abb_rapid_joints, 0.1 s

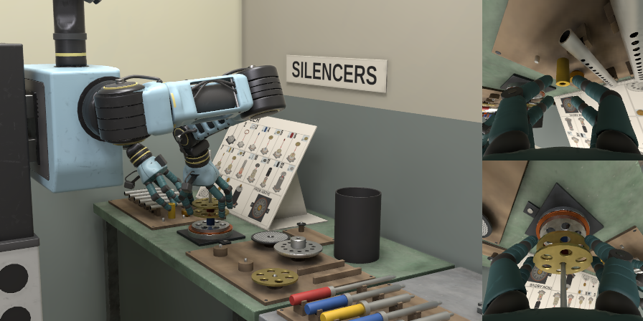R joints 97 6 -110 104 -111 59 158, 408 103 74, 30 24 -92, -63 78 0, 68, tips 19 -44 132, 19 40 133, -19 52 131, -19 -52 131. L joints 72 97 -102 127 90 -27 -115, 406 290 50, 45 -45 -77, 70 71 0, 27, tips 19 21 131, 19 -22 131, -19 -22 131, -19 22 131. Torso joints 660. Base. Camera -359 -1374 502, 50 85 -18, 86 -51 0
T_ROB_R: MoveAbsJ [97.1,6.0,-110.5,104.5,-110.8,58.6,158.2], vmax, fine, tool0;
T_ROB_R: g_MoveTo 68.3;
T_ROB_R: Set_thumb [18.6,-44.3,132.3];
T_ROB_R: Set_index [18.6,40.3,133.0];
T_ROB_R: Set_middle [-18.6,52.3,131.5];
T_ROB_R: Set_ring [-18.6,-51.7,131.4];
T_ROB_L: MoveAbsJ [72.3,97.4,-102.4,126.6,90.0,-26.8,-114.6], vmax, fine, tool0;
T_ROB_L: g_MoveTo 27.1;
T_ROB_L: Set_thumb [18.7,21.3,131.0];
T_ROB_L: Set_index [18.6,-22.0,130.9];
T_ROB_L: Set_middle [-18.6,-21.9,130.9];
T_ROB_L: Set_ring [-18.6,21.8,131.0];
Set_torso [660.3];
Set_base [0.0,0.0,0.0];

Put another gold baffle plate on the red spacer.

T_ROB_R: MoveAbsJ [97.1,6.0,-110.5,104.5,-110.9,58.6,158.4], vmax, fine, tool0;
T_ROB_R: g_MoveTo 88.7;
T_ROB_R: Set_thumb [18.6,-56.3,132.3];
T_ROB_R: Set_index [18.6,55.3,133.0];
T_ROB_R: Set_middle [-18.6,54.3,132.5];
T_ROB_R: Set_ring [-18.6,-54.7,132.4];
T_ROB_L: MoveAbsJ [72.2,97.2,-102.5,126.3,90.0,-26.6,-114.7], vmax, fine, tool0;
T_ROB_L: g_MoveTo 18.6;
T_ROB_L: Set_thumb [18.7,17.2,130.9];
T_ROB_L: Set_index [18.6,-18.4,130.9];
T_ROB_L: Set_middle [-18.6,-17.4,130.9];
T_ROB_L: Set_ring [-18.6,17.3,130.9];
